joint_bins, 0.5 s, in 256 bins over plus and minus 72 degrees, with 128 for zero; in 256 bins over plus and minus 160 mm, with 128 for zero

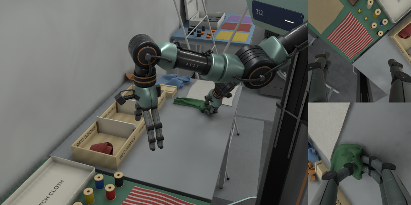R joints -42 -4 100 -41 -64 -69, 122 -346 23, -3 -55 -83, 4 83 -55, 2, tips 0 -10 144, 12 9 146, -12 9 146. L joints 45 -17 64 -13 -109 98, 613 97 312, 0 0 -100, 0 -100 0, 126, tips 0 75 145, 12 -74 147, -12 -74 147. Torso joints 940. Base. Camera 850 755 800, -32 -81 -50, -93 38 -1

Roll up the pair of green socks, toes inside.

123 137 138 148 129 119 0 128 128 128 128 128 128 128 128 128 128 128 128 128 128 128 255 128 128 128 128 128 128 128 128 128 128 128 128 128
